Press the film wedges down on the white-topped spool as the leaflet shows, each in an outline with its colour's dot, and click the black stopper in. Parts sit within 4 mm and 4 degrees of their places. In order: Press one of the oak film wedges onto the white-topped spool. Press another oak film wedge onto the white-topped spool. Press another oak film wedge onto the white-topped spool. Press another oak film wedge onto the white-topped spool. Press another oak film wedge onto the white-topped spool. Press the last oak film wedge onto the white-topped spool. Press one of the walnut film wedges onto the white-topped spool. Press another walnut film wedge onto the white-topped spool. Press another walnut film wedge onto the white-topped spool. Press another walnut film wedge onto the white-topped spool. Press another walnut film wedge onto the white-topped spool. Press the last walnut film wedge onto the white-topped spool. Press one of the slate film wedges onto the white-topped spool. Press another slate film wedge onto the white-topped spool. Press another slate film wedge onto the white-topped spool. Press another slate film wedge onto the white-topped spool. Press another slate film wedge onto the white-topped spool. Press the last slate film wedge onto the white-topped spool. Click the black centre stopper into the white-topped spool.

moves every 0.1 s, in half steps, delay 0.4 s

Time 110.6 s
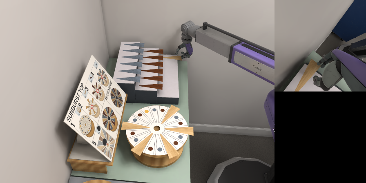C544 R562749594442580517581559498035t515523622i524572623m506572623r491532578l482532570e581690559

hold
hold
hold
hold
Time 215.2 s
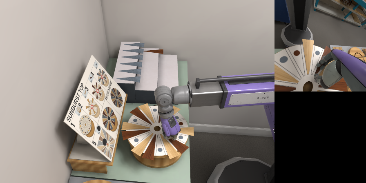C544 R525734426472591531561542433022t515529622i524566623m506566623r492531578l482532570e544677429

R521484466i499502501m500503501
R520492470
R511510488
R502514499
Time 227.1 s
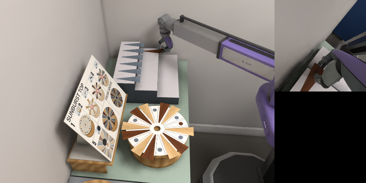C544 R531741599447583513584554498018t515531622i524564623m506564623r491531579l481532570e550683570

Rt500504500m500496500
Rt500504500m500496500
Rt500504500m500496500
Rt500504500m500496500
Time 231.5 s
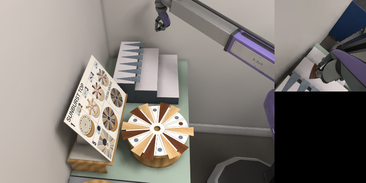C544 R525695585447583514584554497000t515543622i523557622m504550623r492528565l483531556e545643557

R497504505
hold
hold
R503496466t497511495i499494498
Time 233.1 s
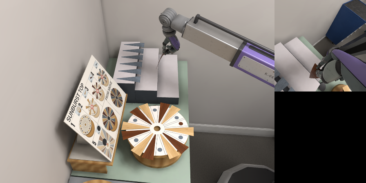C544 R530697528452587512588547512000t514543621i523557622m504550623r492528565l483531556e551646501

R497506365506484491500
R497506365508486494500
R498508363508486494500
R499510366506486493500
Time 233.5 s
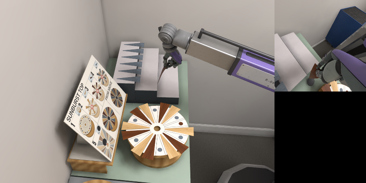C544 R529698500457589512588540525000t514543621i523557622m504550623r492528565l483531556e550648473

R499512368506488493500
R501514376505490495500
R502518389503492497500
R505522415500494498500
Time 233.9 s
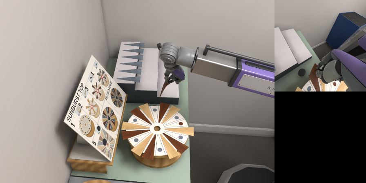C544 R529700472460591514587533536000t514543621i523557622m504550623r492528565l483531556e550651447

R509528440
R521532472
R534536496
R543534509
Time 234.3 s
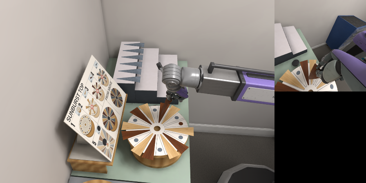C544 R529703447462591515585528544000t514543621i523557622m504550623r492528565l483531556e550654424

R545534511
R543532511
R539530510
R531524508
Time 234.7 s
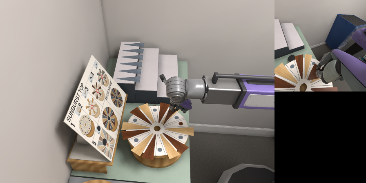C544 R533709439462591515585528545000t514543621i523557622m504550623r492528565l483531556e554660417

R519516505
R509506504
hold
hold
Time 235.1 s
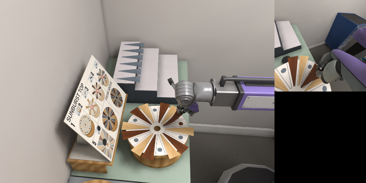C544 R541716441462591514585528545000t514543621i523557622m504550623r492528565l483531556e563666419

R502500500
hold
hold
R501498502
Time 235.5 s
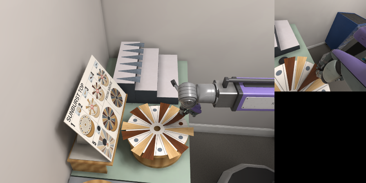C544 R543718442462592514585528545000t514543621i523557622m504550623r492528565l483531556e565667419

hold
hold
R501498504
hold
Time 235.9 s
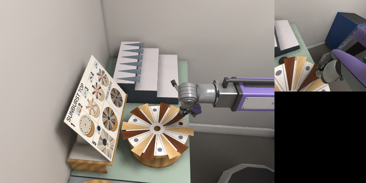C544 R543719442462592514585528545000t514543621i523557622m504550623r492528565l483531556e565668419

hold
R501500502
hold
hold
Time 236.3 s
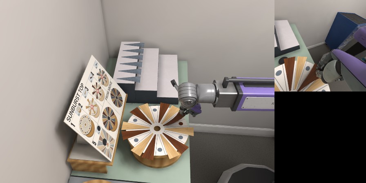C544 R543718442462592514585528545000t514543621i523557622m504550623r492528565l483531556e565668419

R511508507495492497500
R520520511489482495500
R524526510489484495500
R521526507
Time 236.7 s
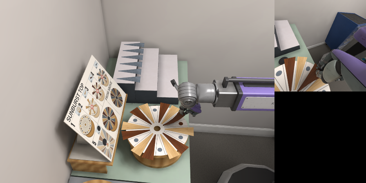C544 R543719442462592514585528545000t514543621i523557622m504550623r492528565l483531556e565668420

R517528504
R516532504
R514532503
R512530503
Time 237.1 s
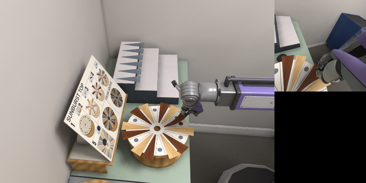C544 R546722443464593506582528550000t514543621i523557622m504550623r492528565l483531556e568670423

R510530502
R510528502t498508497i499495499m501493496
R508518502t499503499i500498500m501498499r500500499
Rt500499500i500501500m500501500r499500500
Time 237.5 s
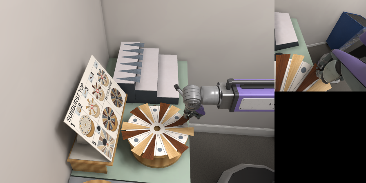C544 R549728444464593506582528550000t514543621i523557622m504550623r492528565l483531556e571675423

Rr499500500
Rt500499500i500501500r500500499
Rt500499500i500502500m499501500r501500500
Rt500497500i500503500m499503500
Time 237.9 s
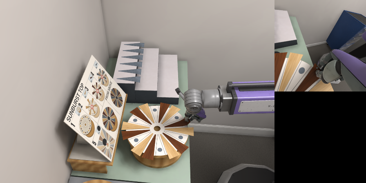C544 R551734444464593506582528550000t514542622i523557622m504550623r492528565l483531556e573679423

Rt500492500i500508500m499510500r500500503l500500504
Rt500490500i501511500m501517499r499501505l500500505
Rt500492500i501512500m502517499r499501505l499501509
Ri501512499m502506500l499501506
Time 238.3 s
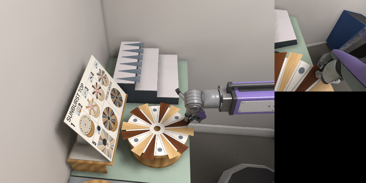C544 R551734444464593506582528550000t515540622i523559622m503552623r492528565l483531557e573679423

Ri501510498m502499500r500501503
R501502504i502508498m502497501r500501503l500501502
R505518505i501501500r500501503l500501502
R509534504i500495501r500501503l500501502
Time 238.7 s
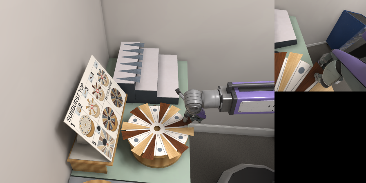C544 R551734444464593506582528550022t515531622i523569624m504567622r492529570l482531562e573679423

R508528502i499494501r500501504l501500504
R508510502498502500500i499495500
R517498504489512495500i500496500l500500503
R529488509478522490500t499501500i500498500
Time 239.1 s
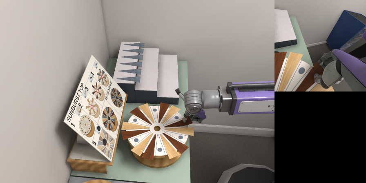C544 R551735444464593506582528550028t515530622i524578622m506566623r492530574l482532566e573680424

R524468512470518486500i500496500l500500501
R510450509470508486500t500501500i500499500m500499500
R495446503t501507498i500497500m500496499r500500498l501500499
R482452499492500498500t500501500m500500499r500500499l500500501
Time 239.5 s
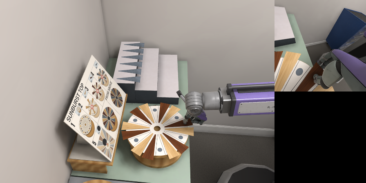C544 R553738445465594504583529547026t516527622i524571623m507566623r492531578l482532570e574682425

R457468491498500500500t500499500i500498500m500501500l500500501
R431486487500502500500
R410504481500518500500
R400518479500532500500
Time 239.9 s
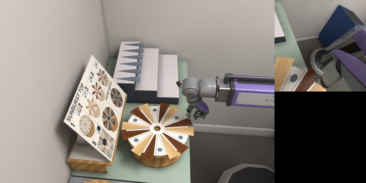C544 R556730446472596490589529535021t515531622i524568623m507565623r492531578l482532570e571675434

R399526483500526500500
R408532489
R431536495500502502500
R458536502
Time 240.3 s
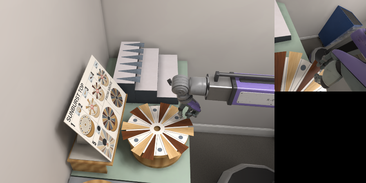C544 R544727443472596491591529531022t515530622i524566623m507566623r492531578l482532571e558672433

R483522504
R501506504
R526494504
R546484506m500502500
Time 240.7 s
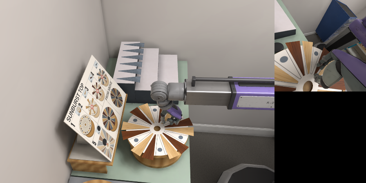C544 R525733440472596494594528520022t515530622i524566623m507566623r492531578l482532571e539677432

R542494505m500502500
R522510504
R506514501
R506504501
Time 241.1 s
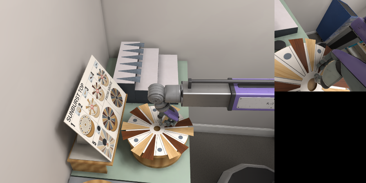C544 R524736441472596494594529520021t515530622i523565623m506565623r492531578l482532571e538679432

R522492502m500501501
R541484500
R537494499m500501501
R518510501
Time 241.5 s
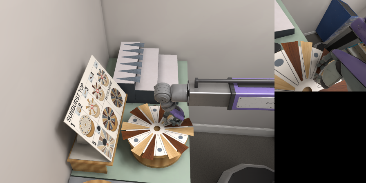C544 R530736441471596494594529520021t515530622i523565623m506565622r492531578l482532571e544679433

R504514501
R504504501
R519494505
R535486509
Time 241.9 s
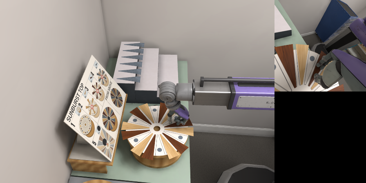C544 R535735441471596494593529520022t515530622i524566623m506566623r492531578l482532571e549678432

R531494508
R516510504
R504514501
hold
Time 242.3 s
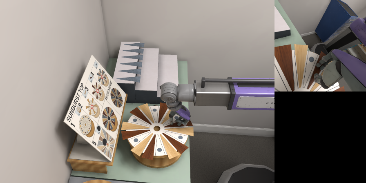C544 R537736442472596494594529520021t515530622i524565623m506565623r492531578l482532571e551679433

hold
hold
R485486525499502504500t500499500i500503500m500503500
R472468553498504508500i500503501m500504501
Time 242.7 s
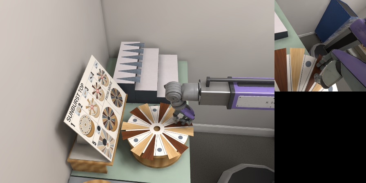C544 R541736442471596494594529520020t515530622i524565623m506565623r492531578l482532571e555679433

R457460588498508516500m500502500
R449464611498512522500i500499500
R444472624499514527500m500499500
R441478627499514529500
R441484625500516531500
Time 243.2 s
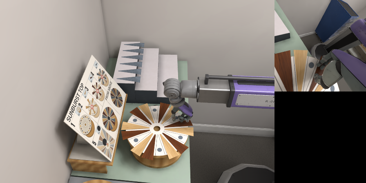C544 R538733447470595494593531519023t515529622i524567623m506567623r492531578l482532571e553676438

R441488625502516532500
R439492627502516532500
R437496626503514530500
R438500622503514528500
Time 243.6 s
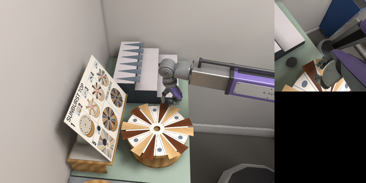C544 R526727470454589496588546510023t515529622i523566623m506567623r492531578l482532571e549671458

R442504613505512522500
R454510591503506513500
R464512567
R476512539
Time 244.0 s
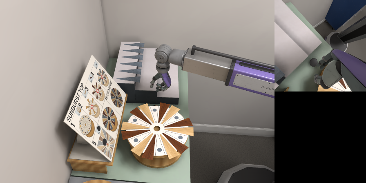C544 R513725495437578502578563502023t515529622i523566623m506567623r492531578l482532571e546670480

R487510517
R497506505
hold
R502498500
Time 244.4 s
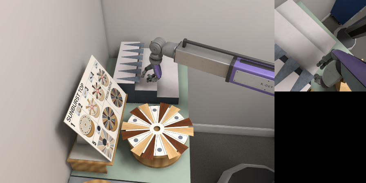C544 R503727515430571506571570499023t515529622i523566623m506567623r492531578l482532571e540672496

hold
hold
hold
hold
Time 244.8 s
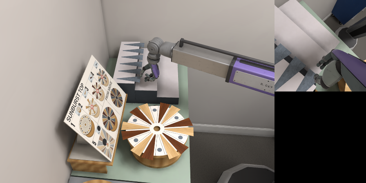C544 R501729517430571506571570499023t515529622i523566623m506567623r492531578l482532571e538674498

R503498497
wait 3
R489510501500502502500
R477520500
R471518501
R473506501t500501501i500498500m500498500
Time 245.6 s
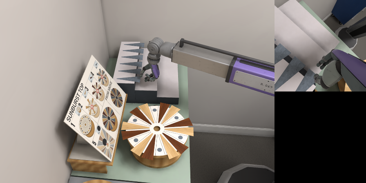C544 R501729517430571506571570499023t515529622i523566623m506567623r492531578l482532571e538674498

R479496503t500500501m500499500
R485490500t500505499i500496499m500497499r500500499l501500499
R492488500t500502500i500498500m500498500r499500500l500501500
R496486499t500505500i500497500m500495500
